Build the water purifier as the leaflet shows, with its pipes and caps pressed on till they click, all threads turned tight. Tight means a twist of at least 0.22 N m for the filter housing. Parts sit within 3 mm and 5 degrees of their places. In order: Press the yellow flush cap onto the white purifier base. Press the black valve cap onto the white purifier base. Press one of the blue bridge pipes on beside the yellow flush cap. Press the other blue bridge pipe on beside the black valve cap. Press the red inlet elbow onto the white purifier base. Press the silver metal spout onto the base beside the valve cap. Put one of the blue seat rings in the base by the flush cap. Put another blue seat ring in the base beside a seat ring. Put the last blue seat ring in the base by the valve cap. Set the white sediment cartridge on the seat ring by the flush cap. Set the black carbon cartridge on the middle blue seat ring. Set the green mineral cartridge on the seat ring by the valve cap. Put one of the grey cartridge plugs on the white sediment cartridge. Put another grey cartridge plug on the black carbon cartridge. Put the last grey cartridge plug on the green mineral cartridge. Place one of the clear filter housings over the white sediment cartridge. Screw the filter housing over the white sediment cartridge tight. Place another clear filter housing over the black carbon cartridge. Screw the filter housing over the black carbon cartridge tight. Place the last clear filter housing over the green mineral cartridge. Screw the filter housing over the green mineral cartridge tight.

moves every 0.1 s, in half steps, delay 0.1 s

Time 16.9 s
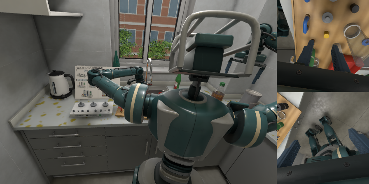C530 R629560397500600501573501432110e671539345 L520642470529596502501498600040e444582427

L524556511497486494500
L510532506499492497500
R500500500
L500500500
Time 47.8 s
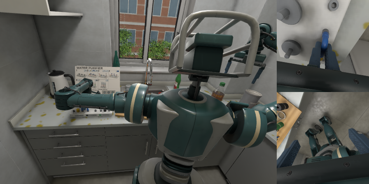C530 R629560397500600501573501432110e671539345 L406657446480598497512500401011e421588375

hold
hold
hold
hold
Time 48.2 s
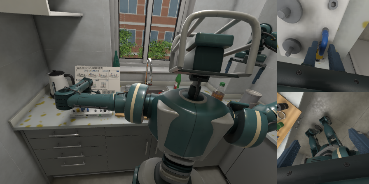C530 R629560397500600501573501432110e671539345 L406656446480598497512500401025e421588375

hold
L504478500
L512456502500500500505
L537446503500502500500
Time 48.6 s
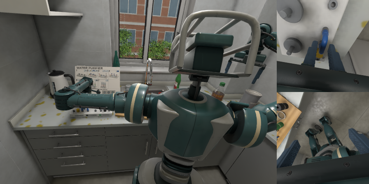C530 R629560397500600501573501432110e671539345 L407652446480598498512500401030e421588374

L565448502500504500500
L588462504500504500500e502508505
L599480503498504499500
L604492504498506499500
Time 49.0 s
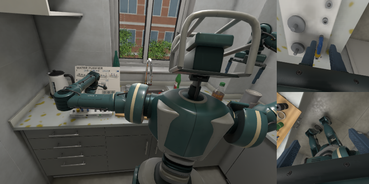C530 R629560397500600501573501432110e671538345 L427643447480598498508500400030e421588375

L604498504498506499500
L605500505500506500500
L605500505
L608500504501504498500
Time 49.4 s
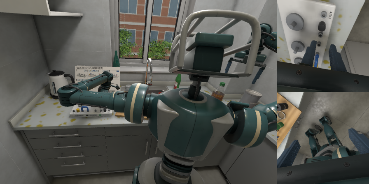C530 R629560397500600501573501432110e671538345 L450643449479598499505500400030e422587384

L608502504501506498500
L606502503498506499500
L606502503498506499500
L607500506501506498500
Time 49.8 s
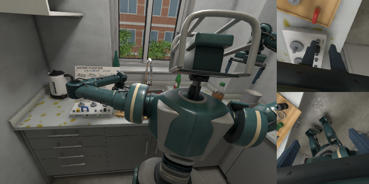C530 R629560397500600501573501432110e671538345 L470643450479598499501499400030e426586400

Re499500502 L607500506501506498500e542490588
L608502504500506500500
L605502505500504500500
L604506504498504499500
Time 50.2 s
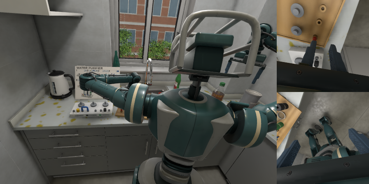C530 R629560397500600501573501432110e671539345 L495644451479598500497499400030e437584419

L604508504501506498500
L601514504501506498500e579496572
L597520504501504498500
L574526503500504500500
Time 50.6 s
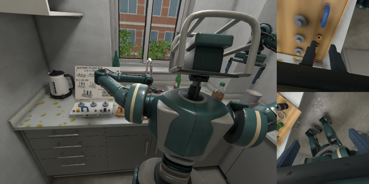C530 R629560397500600501573501432110e671539345 L516647452479598501493500400030e453584435

L547532502
L522522501
hold
hold
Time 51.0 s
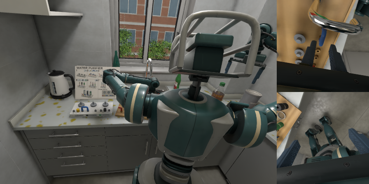C530 R629560397500600501573501432110e671539345 L521651452479598501493500400030e460586439

hold
L496518502501504498500
L494536503501506498500
L490546501
L492544502
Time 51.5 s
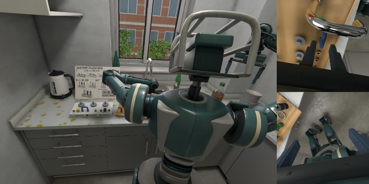C530 R629560397500600501573501432110e671539345 L519657453480598502490500401030e459589438

L493536501
L496522500
L497510501
hold
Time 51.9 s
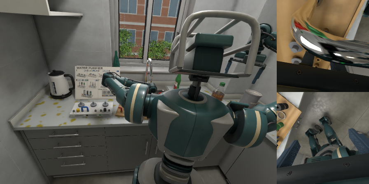C530 R629560397500600501573501432110e671539345 L518662453480598502490500401030e458591438

L500500500
L500500500500500500470
hold
hold
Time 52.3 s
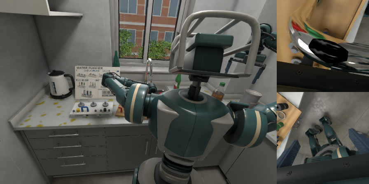C530 R629560397500600501573501432110e671539345 L518662453480598502490500401018e458591438

hold
hold
L500500500
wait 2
L498484499
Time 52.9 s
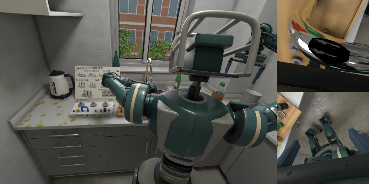C530 R629560397500600501573501432110e671539345 L518662453480598502490500401011e458591438

L493468501
L472456500
L447454500500496500500
L421458497500494500500e432476450
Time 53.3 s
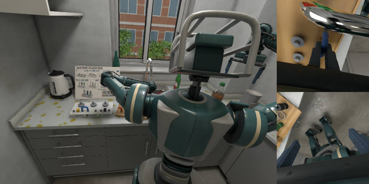C530 R629560397500600501573501432110e671539345 L512654453480598502491500400011e452588434

L405468497499492502500e423482433
L396474496499492502500e426486424
L396478496499492502500
L395482498500492500500
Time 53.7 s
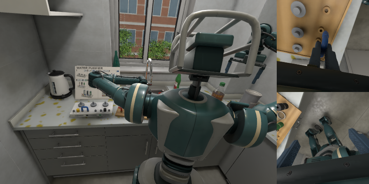C530 R629560397500600501573501432110e671539345 L491648452480598501497500400011e436585418

L394484497500492500500
L391484498500492500500
L391484498499492502500
L391484498501492503500
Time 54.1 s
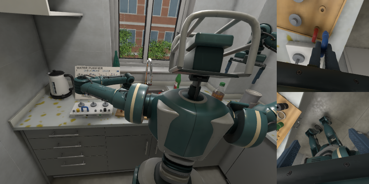C530 R629560397500600501573501432110e671539345 L471645451481598500502500400011e426586399

L389486497501492503500
L389492497500492500500
L392502496500492500500
L395518498501492503500e494510450
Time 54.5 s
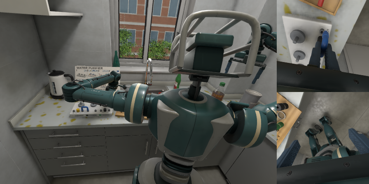C530 R629560397500600501573501432110e671539345 L445643450481598499508500400011e422587384

L404532499501492503500
L436544498
L466546499500498500500
L487530499
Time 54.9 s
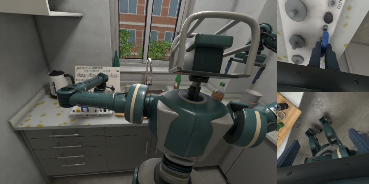C530 R629560397500600501573501432110e671539345 L431650449480598498512500401011e421588380

L497512501
hold
hold
hold
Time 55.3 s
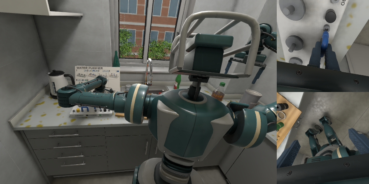C530 R629560397500600501573501432110e671539345 L430653449480598498512501401011e421588380

hold
L502500501
hold
L502500501
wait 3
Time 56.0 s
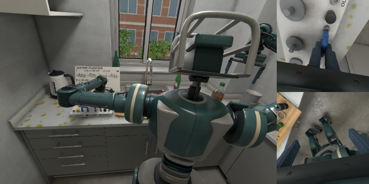C530 R629560397500600501573501432110e671539345 L430653450480598498512501401011e421588380

L501508498
L502514497
L502516497
L501514498
hold
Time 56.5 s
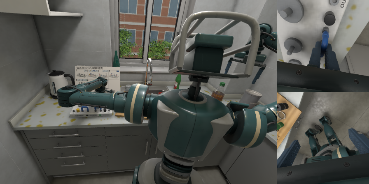C530 R629560397500600501573501432110e671539345 L430655449480598498512500401011e421588380

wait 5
L498500499
hold
hold
L500504500
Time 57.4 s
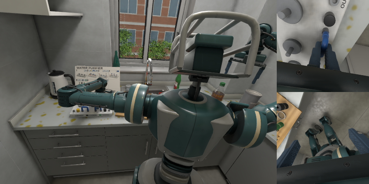C530 R629560397500600501573501432110e671539345 L430656449480598498512501401011e421588380

L500508500
L500512500
L498514499
L498520499
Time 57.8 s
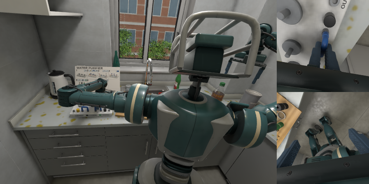C530 R629560397500600501574501432110e671539345 L430657449479598498512501401011e421587380

L498526499
hold
L497524498
L498516499
L498508499
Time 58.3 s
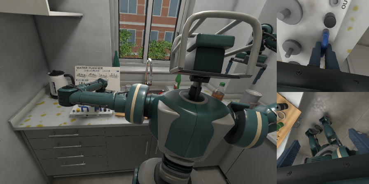C530 R629560397500600501573501432110e671539345 L430657449479598499512501401011e421587380

L499500497
L501492498
hold
L500490500
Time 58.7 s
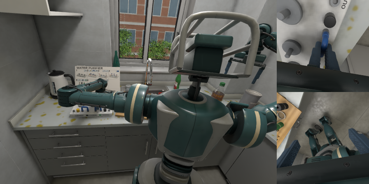C530 R629560397500600501573501432110e671539345 L430657449480598498512501401011e421587380

hold
hold
L500490500500500500514
hold
hold
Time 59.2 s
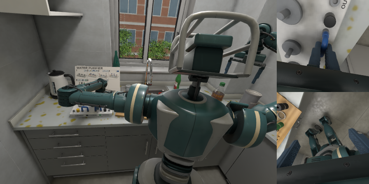C530 R629560397500600501574501432110e671539345 L430656449479598498512501401025e421587380

hold
L500502500
hold
hold
L504474500500500500506
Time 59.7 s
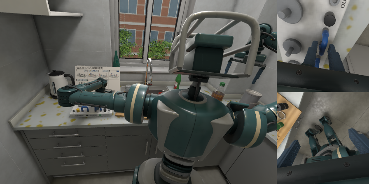C530 R629560397500600501573501432110e671539345 L430656449480598498512501401025e421587380

L515450502500502500500
L541442505500506500500
L566452510499508502500
L586472514501512503500
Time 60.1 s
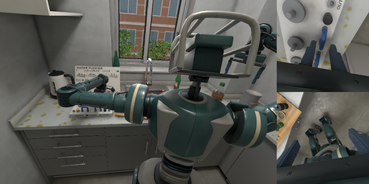C530 R629560397500600501573501432110e671539345 L438646450479598499508501400031e421587382

L599492517500514504500
L600504515500514504500
L600510515499514502500
L600518515499514502500e528496580
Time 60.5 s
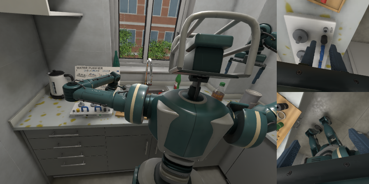C530 R629560397500600501573501432110e671539345 L456645453476597501500501400031e425587396

L593526514499512502500e532494582
R500500500500502500500e502502504 L574536512501510503500e532496566
L546542508
L523528504500504500500
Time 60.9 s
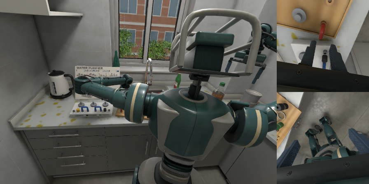C530 R629560397500600501573501432110e671539345 L474651456474597502491500400031e431586410

hold
hold
hold
L497514501500504500500
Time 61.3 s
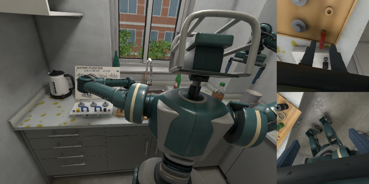C530 R629560397500600501573501432110e671539345 L476654457475597503490500400031e431586411

L495528502500508500500
L492536502
L491534504
L493528501
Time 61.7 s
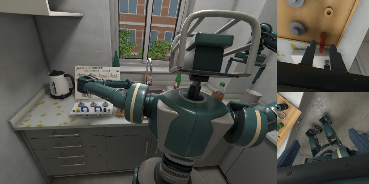C530 R629560397500600501573501432110e671539345 L474660457475597503487500401031e431588411

L496518500
L497508501
hold
L500500500
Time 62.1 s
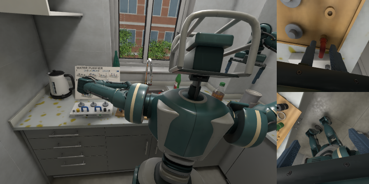C530 R629560397500600501573501432110e671539345 L473663457475597504487500401031e431588411

L500500500500500500469
hold
hold
hold
hold
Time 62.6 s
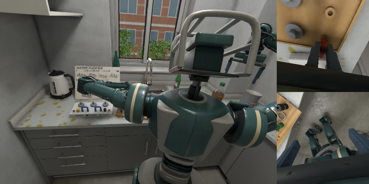C530 R629560397500600501573501432110e671539345 L473662457475597504487500401012e431588411

hold
hold
hold
L498486499
L496468500
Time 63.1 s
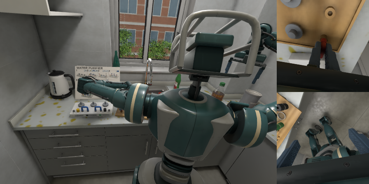C530 R629560397500600501573501432110e671539345 L473661457475597504487500401011e431588411

L485450498
L471440495500498500500
L447440493500496500500
L423444491500494500500
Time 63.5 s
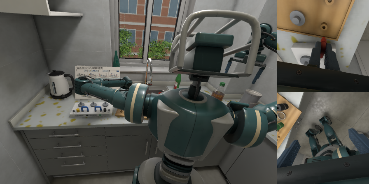C530 R629560397500600501573501432110e671539345 L465649456475597503488500401011e428586403

L407458486500492500500
L399468487500490500500
L395478486499490502500
L397482487499492502500e488510436
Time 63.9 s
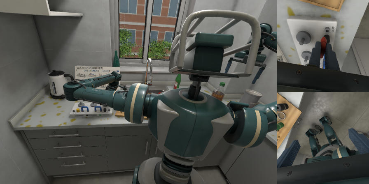C530 R629560397500600501573501432110e671539345 L444642453475597501495500400011e423586388

L396486485500492500500e492514440
R500500500 L396488485500492500500
L395490486499490502500
L395490486501490503500
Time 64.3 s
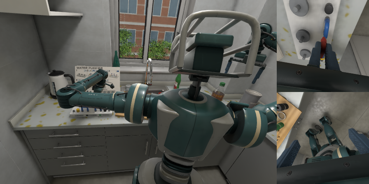C530 R629560397500600501573501432110e671539345 L424640449475597500501500400011e421588377

L397492487502492501500
L395496486500492500500e500506479
L395504486499492502500e501510487
L399516487501490503500
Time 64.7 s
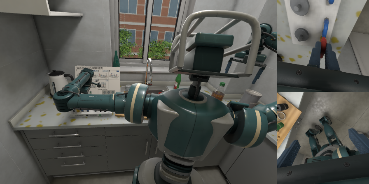C530 R629560397500600501573501432110e671539345 L399640446475597498508500400011e421589373

L408538487501492503500
L423554491499494502500
L450558495
L476552498502498501500
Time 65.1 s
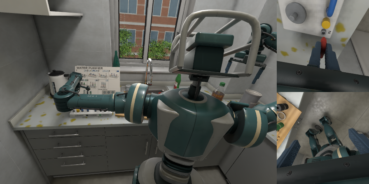C530 R629560397500600501573501432110e671539345 L386649443475597497512500401011e421589374

L496532500
L502512501
hold
hold
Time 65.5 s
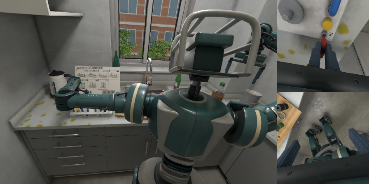C530 R629560397500600501573501432110e671539345 L385653443474597498512501401011e421589374

hold
hold
hold
L501500503
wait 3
L501508498
L501514498499498497500
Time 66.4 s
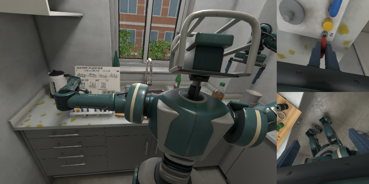C530 R629560397500600501573501432110e671539345 L385653444474597498512501401011e421589375

L500516500
L499514502
hold
hold
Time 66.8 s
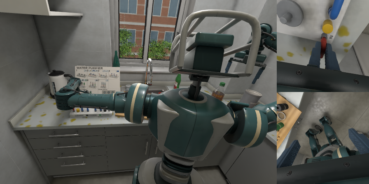C530 R629560397500600501573501432110e671539345 L385656444475597497513500401011e421589376

L500502500
hold
hold
L500504500
L500508500
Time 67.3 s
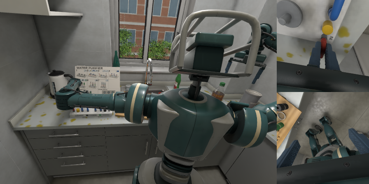C530 R629560397500600501573501432110e671539345 L385657444475597497513500401011e421589376

L498512499
L498514499
L497520501
L496526500
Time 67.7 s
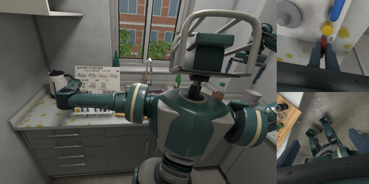C530 R629560397500600501573501432110e671539345 L385657443475597497513501401011e421588376

hold
hold
L497516501
L498508499
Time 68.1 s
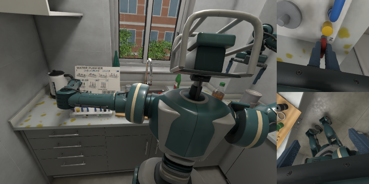C530 R629560397500600501573501432110e671539345 L385657443475597497513501401011e421588376

L500500500
L500492500
L500490500
hold
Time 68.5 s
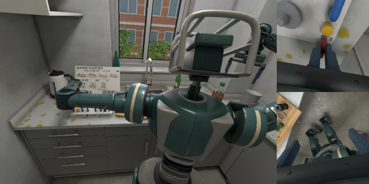C530 R628560397500600501573501432110e671539345 L385657444476597497513500401011e421588376

hold
L500490500502498501515
hold
L503494499500500500500
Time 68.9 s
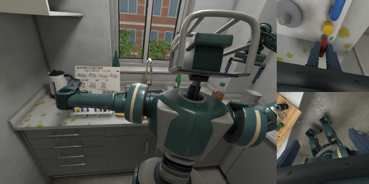C530 R629560397500600501573501432110e671539345 L385656443476597498514501401024e421588375

hold
hold
L500502500
hold
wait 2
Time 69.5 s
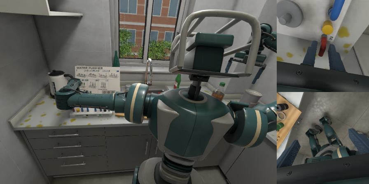C530 R629560397500600501573501432110e671539345 L385656444476597497513501401026e421588376

L504478500e500506491
L516454500500502500500e499506490
L540440502498510499500e499502486
L567442503497522498500e499498486
